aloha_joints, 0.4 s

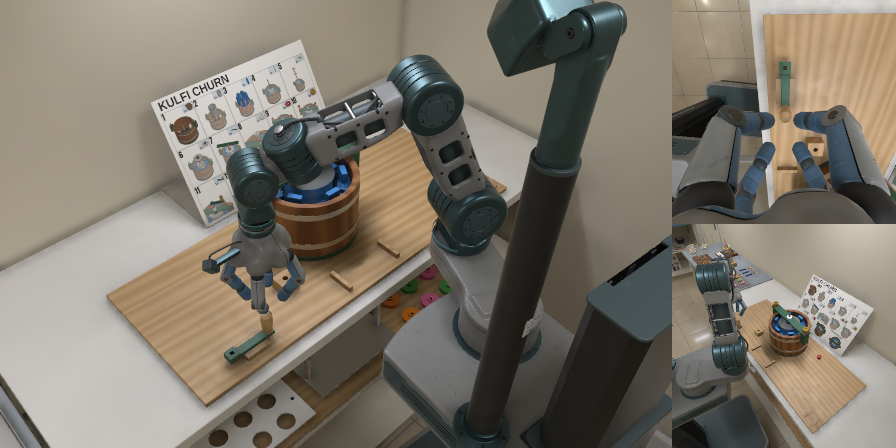R joints 18 -89 16 100 0 64 110, 341 307 142, 0 0 -100, 78 -63 0, 41, tips 0 -30 157, 31 0 157, 0 30 157, -31 0 157. Torso joints 582. Base. Camera -372 686 1039, 59 -44 -68, -60 -80 0
[0.319, -1.557, 0.279, 1.743, -0.004, 1.123, 1.924, 0.26, 0.000, -0.030, 0.157, 0.031, 0.000, 0.157, 0.000, 0.030, 0.157, -0.031, 0.000, 0.157, 0.582, 0.000, 0.000, 0.000]

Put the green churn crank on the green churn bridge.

[0.332, -1.570, 0.328, 1.800, -0.004, 1.011, 1.923, 0.26, 0.000, -0.030, 0.157, 0.031, 0.000, 0.157, 0.000, 0.031, 0.158, -0.031, 0.000, 0.157, 0.582, 0.000, 0.000, 0.000]
